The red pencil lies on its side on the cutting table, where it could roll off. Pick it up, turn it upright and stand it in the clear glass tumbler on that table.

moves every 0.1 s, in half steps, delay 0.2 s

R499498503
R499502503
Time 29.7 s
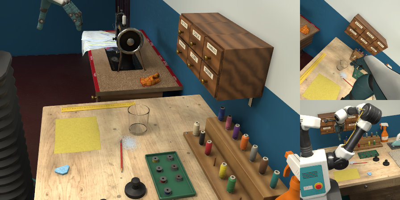C529 R429570503500600500597500523096t515488623i521606624m504606625r487607622l472604602e348501447

R499512503e503520493
R501526504e504536495
R502542503e504552492
R502550503e508558490
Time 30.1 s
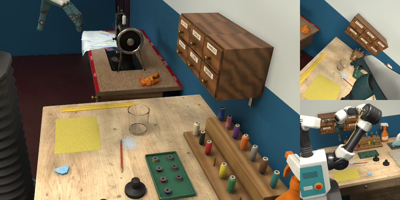C529 R429572503500600500597500523096t515488623i521606624m504606625r487607622l472604602e348502447

R502554503e509558489
R499548503e508556490
R499542503498500501500e505554489
R499542503e505556489
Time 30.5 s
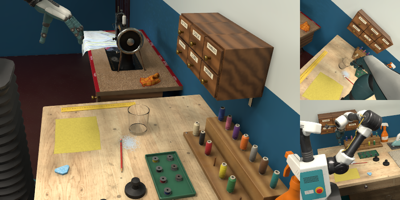C529 R430583503500600500597500523096t515488623i521606624m504606625r487607622l472604602e350511446

R499542503e505558489
R499542503e504560488
R499544503e505562487
R499542503e504562488
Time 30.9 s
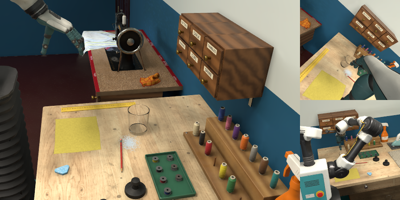C529 R430592503499600500597501523096t515488623i521606624m504606625r487607622l472604602e351521446

R498542504e504562485
R498542504e504562485
R497540502500500500500e504564485
R497534502e502564484
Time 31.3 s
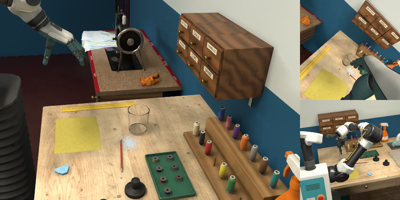C529 R430601503499600500597501523096t515488623i521606624m504606625r487607622l472604602e351532444

R497522502e497560488
hold
R497498502
hold
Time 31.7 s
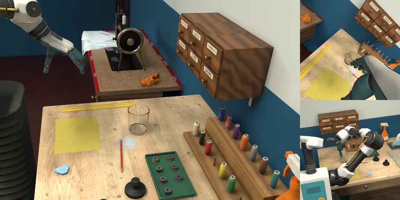C529 R430608503499600500597501523096t515488623i521606624m504606625r487607622l472604602e351544443

R497500502500500500500
hold
hold
hold
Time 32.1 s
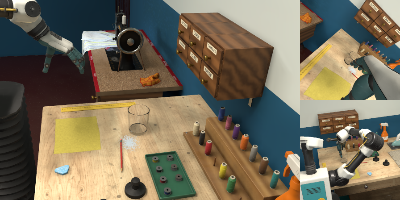C529 R429607503500600500597500523096t515488623i521606624m504606625r487607622l472604602e350545443

R498498504i499500500m500490500r500497501
Ri497500500m500466493r500476499l501488505
Ri495500500m501445471r501442481l505457504
Ri495500500m502449457r502439455l507437481
Rm502471460r503460449l506449455
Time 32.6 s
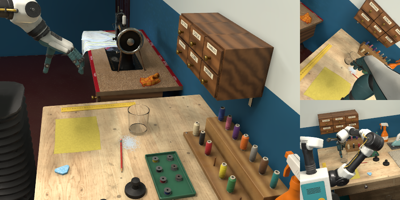C529 R429608503499600500597501523096t515488623i520606624m504594625r487601623l472602603e350545443

Rm501491479l502476457
Rm501498492
Rm500500494r500500498l501500494
Rm500500495r500500496l501500496
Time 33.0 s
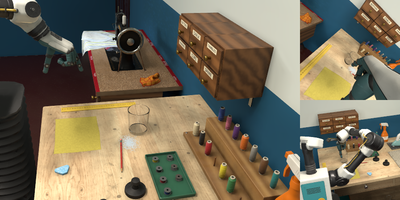C529 R429608503499600500597501523072t515488623i515605624m506544580r490540572l479538569e350545443

hold
hold
R500498500
R502496496501498497500
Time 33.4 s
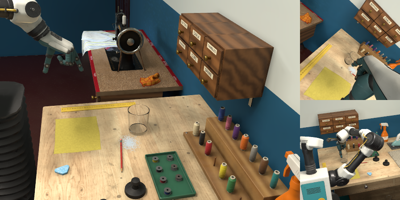C529 R429608503499600500597501523072t515488623i515605624m506544574r490540567l479539561e350545443

R504494492499498496500
R508494487499498496500
R513494484499498496500
R517494479498496494500
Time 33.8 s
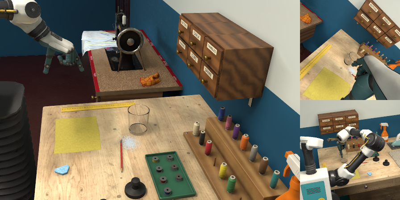C529 R430607502501600500597499524072t515488623i515605624m506544574r490540566l479539560e351547441

R519494475498496494500
R523494470499498491500
R527496465499498491500
R530498463498498489500
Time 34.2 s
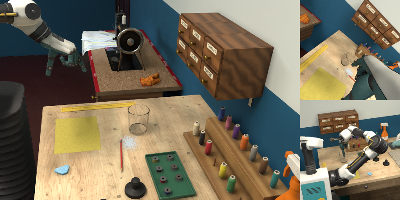C529 R434607498504600500596496526072t515488623i515605624m506544574r490540566l479539560e353553435

R534502460498498489500
R538504460498500489500
R543508456499502491500
R546512457499502491500
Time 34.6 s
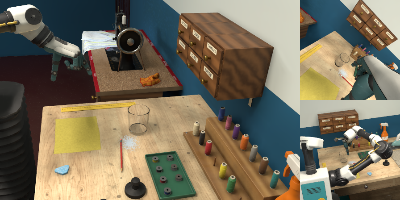C529 R440607490511599499596490527072t515488623i515605624m506544574r490540566l479539560e357565427

R547516459499504491500
R548522460498506494500
R549528462498506494500
R550532466499508496500e552610494
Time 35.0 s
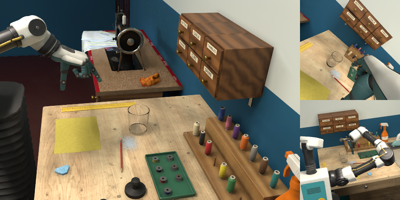C529 R449610481517599499595484526072t515488623i515605624m506544574r490540566l479539560e364582420

R551538473501508497500e553606503
R550540478500508500500e547588512
R549544486501508502500e551594519
R546546493501508502500e547584526
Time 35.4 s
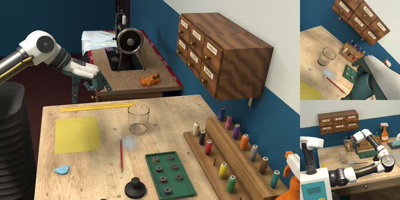C529 R460617473519598498596481521072t515488623i515605624m506544574r490540566l479539560e373602419

R542548498501508504500
R541550504502508506500
R537548511500506507500
R533548516500506507500
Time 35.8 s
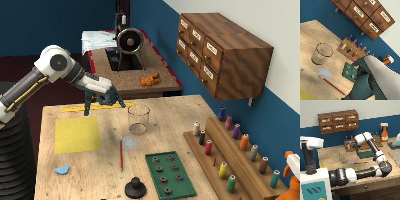C529 R469627471517599499597483516072t515488623i515605624m506544574r490540566l479539560e383620423

R528544520500506507500
R525540522501504509500
R518536524501504509500
R517532525501502509500
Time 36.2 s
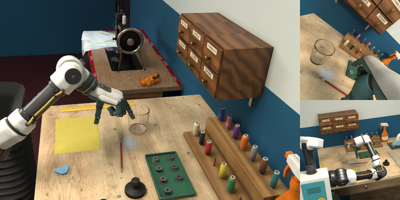C529 R476637473512599499599488511072t515488623i515605624m506544574r490540566l479539560e392634432

R513528523500502507500
R510524522500502507500
R506516520
R504512517499500503500
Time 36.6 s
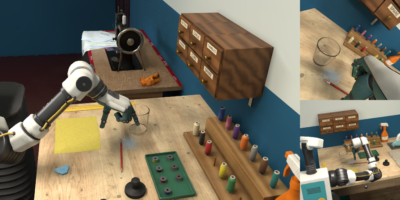C529 R480644477505600500599495510072t515488623i515605624m506544574r490540566l479539560e398642440

R502506511501500502500
hold
hold
hold
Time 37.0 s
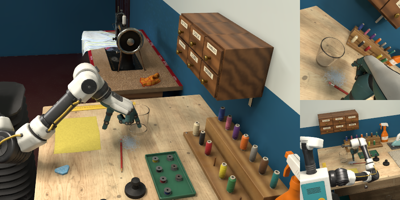C529 R481648480503600500600497509072t515488623i515605624m506544574r490540566l479539560e400645444

hold
R497496502
R495494503
hold
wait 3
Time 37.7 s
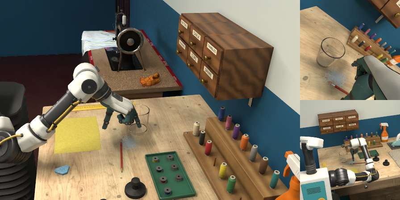C529 R481648481503600501600497509072t515488623i515605624m506544574r490540566l479539560e400645444

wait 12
Rt500501501i500498501
R497498499t500512501i500483499
R496502498
R495508496t500514501i500486496
R495514496i501487483
R495520496498500501500t500504498i501489485
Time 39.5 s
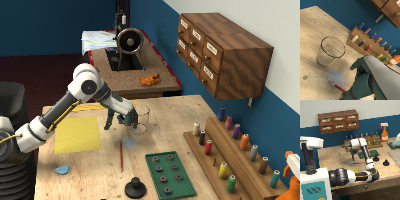C529 R481648480503600501600497509053t515498626i515589623m506544574r490540566l479539560e400645444

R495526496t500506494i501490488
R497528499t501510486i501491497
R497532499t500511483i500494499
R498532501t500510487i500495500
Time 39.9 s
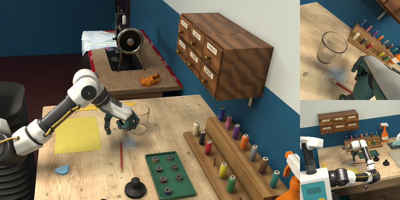C529 R480653479502600500600498509038t516507622i516576608m506544574r490540566l479539560e397646442

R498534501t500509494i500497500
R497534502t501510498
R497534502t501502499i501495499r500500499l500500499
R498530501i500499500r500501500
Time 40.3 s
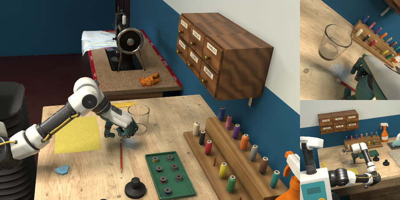C529 R480661479502600500600498509021t516520607i517569608m506544574r490540566l479539560e394648441

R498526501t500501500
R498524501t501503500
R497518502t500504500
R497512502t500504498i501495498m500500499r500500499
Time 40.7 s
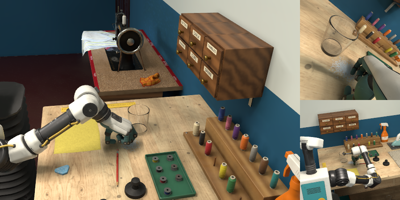C529 R480667479502600500600498509018t517523607i517567608m506544574r490541566l479539559e392650441

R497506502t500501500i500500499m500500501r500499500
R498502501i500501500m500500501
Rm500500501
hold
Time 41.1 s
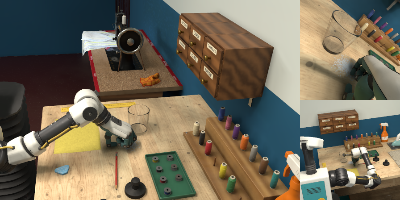C529 R480670479502600500600498509013t517527605i518566607m506544574r490540566l479539559e390651441

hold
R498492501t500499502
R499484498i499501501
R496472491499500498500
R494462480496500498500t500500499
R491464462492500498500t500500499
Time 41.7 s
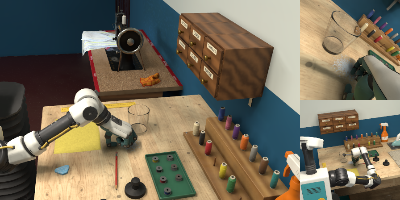C529 R480669479502600500600498509015t517526607i517568608m506544575r490540566l479539559e391651441

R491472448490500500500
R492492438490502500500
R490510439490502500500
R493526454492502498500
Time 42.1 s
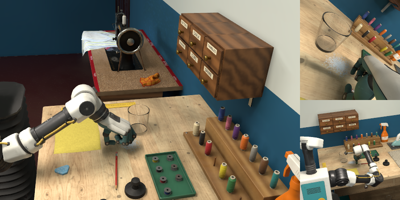C529 R479663472503600496600498509015t517526606i517568608m506544575r490540566l479539559e389645436

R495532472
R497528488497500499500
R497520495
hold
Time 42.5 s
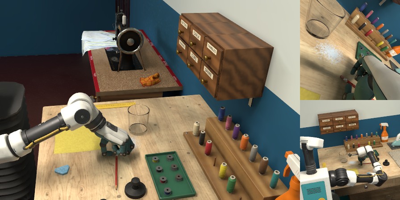C529 R478668462503599490600498508015t517526606i517568608m506544575r490540566l479539559e384640430

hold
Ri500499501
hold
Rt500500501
